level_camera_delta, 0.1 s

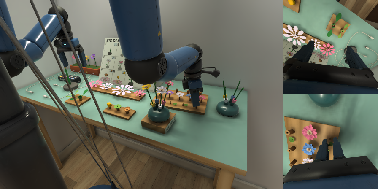R 212 406 635, 15 99 -1, -7 0 -100, 18. L -353 244 800, 2 99 10, -98 0 20, 94. Base. Camera 455, -3 48 88, 100 7 0

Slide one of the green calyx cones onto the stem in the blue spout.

R505477499502504502495 L500500500 B500500500
